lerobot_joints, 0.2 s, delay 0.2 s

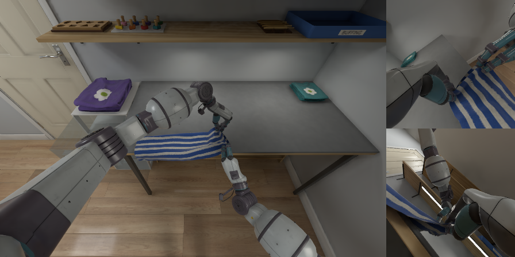R joints 8 33 -33 103 -133 -47 129, 585 -157 873, 100 2 -9, 7 34 94, 0, tips 19 39 153, 29 54 152, 6 55 152. L joints 73 13 -65 73 78 -67 -44, 716 -147 867, -1 2 -100, 2 100 2, 0, tips 23 -47 155, 31 -66 156, 4 -59 153. Torso joints 521. Base. Head 0 49. Camera 163 0 1492, 66 0 -75, 0 -100 0
{"right_j1.pos": 8.0, "right_j2.pos": 33.4, "right_j3.pos": -33.0, "right_j4.pos": 103.5, "right_j5.pos": -132.6, "right_j6.pos": -47.2, "right_j7.pos": 128.9, "right_grip.pos": 0, "right_thumb_x.pos": 18.8, "right_thumb_y.pos": 38.9, "right_thumb_z.pos": 152.8, "right_index_x.pos": 29.1, "right_index_y.pos": 54.3, "right_index_z.pos": 151.9, "right_middle_x.pos": 6.0, "right_middle_y.pos": 55.1, "right_middle_z.pos": 151.5, "left_j1.pos": 73.0, "left_j2.pos": 13.3, "left_j3.pos": -64.7, "left_j4.pos": 73.1, "left_j5.pos": 78.4, "left_j6.pos": -67.3, "left_j7.pos": -43.8, "left_grip.pos": 0, "left_thumb_x.pos": 22.8, "left_thumb_y.pos": -47.3, "left_thumb_z.pos": 154.8, "left_index_x.pos": 31.3, "left_index_y.pos": -66.3, "left_index_z.pos": 156.0, "left_middle_x.pos": 3.9, "left_middle_y.pos": -58.6, "left_middle_z.pos": 152.9, "t1.pos": 520.9, "forward.pos": 0.0, "left.pos": 0.0, "turn_left.pos": 0.0, "pan.pos": 0.0, "tilt.pos": 48.7}

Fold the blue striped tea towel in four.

{"right_j1.pos": 8.1, "right_j2.pos": 33.4, "right_j3.pos": -33.1, "right_j4.pos": 103.4, "right_j5.pos": -132.7, "right_j6.pos": -47.3, "right_j7.pos": 129.1, "right_grip.pos": 0, "right_thumb_x.pos": 25.3, "right_thumb_y.pos": 76.2, "right_thumb_z.pos": 137.8, "right_index_x.pos": 28.4, "right_index_y.pos": 35.9, "right_index_z.pos": 141.8, "right_middle_x.pos": 6.5, "right_middle_y.pos": 49.0, "right_middle_z.pos": 147.3, "left_j1.pos": 73.0, "left_j2.pos": 13.3, "left_j3.pos": -64.7, "left_j4.pos": 73.1, "left_j5.pos": 78.4, "left_j6.pos": -67.3, "left_j7.pos": -43.9, "left_grip.pos": 0, "left_thumb_x.pos": 26.4, "left_thumb_y.pos": -91.5, "left_thumb_z.pos": 134.0, "left_index_x.pos": 27.5, "left_index_y.pos": -35.4, "left_index_z.pos": 141.9, "left_middle_x.pos": 6.6, "left_middle_y.pos": -49.5, "left_middle_z.pos": 147.1, "t1.pos": 520.9, "forward.pos": 0.0, "left.pos": 0.0, "turn_left.pos": 0.0, "pan.pos": 0.0, "tilt.pos": 48.6}
